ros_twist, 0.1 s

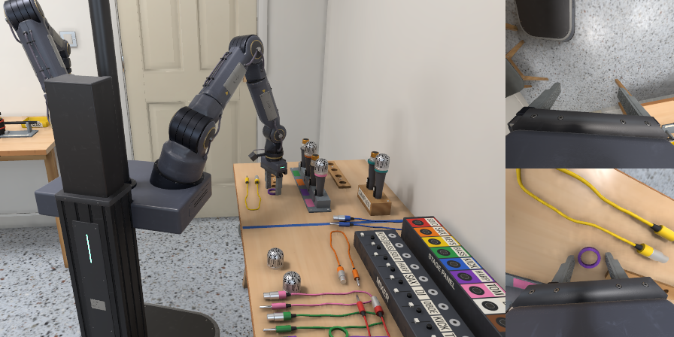R 388 -381 18, 0 0 -100, 70 72 0, 58. L 337 427 287, 0 0 -100, 0 100 0, 110. Base. Camera -1109 -692 734, 89 23 -38, 25 -97 0

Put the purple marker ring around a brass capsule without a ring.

right_twist: {linear: {x: 0.001, y: -0.003, z: -0.005}, angular: {x: 0.00, y: 0.00, z: 0.00}}
right_gripper: {position: 0.058}
left_twist: {linear: {x: 0.000, y: 0.000, z: 0.000}, angular: {x: 0.00, y: 0.00, z: 0.00}}
left_gripper: {position: 0.110}
cmd_vel: {linear: {x: 0.000, y: 0.000}, angular: {z: 0.00}}
